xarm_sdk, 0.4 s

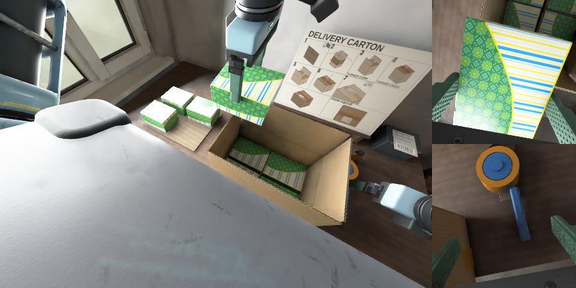R 423 -270 202, 50 -1 -87, -1 -100 0, 110. L 433 126 383, 15 1 -99, -99 -1 -15, 100. Base. Head 31 57. Camera 145 35 575, 46 28 -84, 51 -86 0
right.set_servo_cartesian([422.8, -270.1, 202.2, 179.8, -29.9, -0.5])
right.set_gripper_position(850)
left.set_servo_cartesian([433.0, 125.9, 383.2, -171.2, 0.4, -89.4])
left.set_gripper_position(775)
base.move(0.0, 0.0, 0.0)
head.move(30.7, 57.3)

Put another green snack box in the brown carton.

right.set_servo_cartesian([422.8, -270.1, 202.1, 179.8, -29.9, -0.5])
left.set_servo_cartesian([426.7, 25.1, 383.7, -169.2, 0.2, -89.5])
left.set_gripper_position(731)
